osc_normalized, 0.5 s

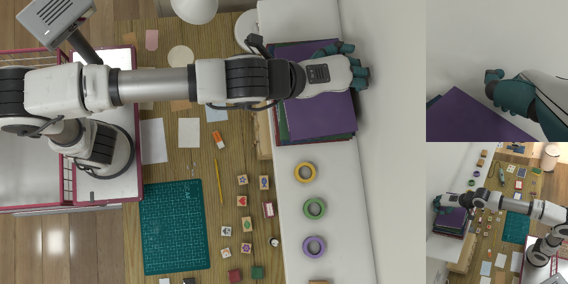R 850 -70 615, 45 3 -89, 89 6 45, 0, tips 52 88 73, 21 83 125, 4 83 125, -12 84 122. Camera 589 -298 1376, 1 16 -99, 100 -8 0

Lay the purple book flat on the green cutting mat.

[-0.020, -0.002, -0.101, 0.000, 0.005, 0.001, 1.00, 0.000, 0.000, 0.000, 0.000, 0.000, 0.000, 0.000, 0.000, 0.000, 0.000, 0.000, 0.000]
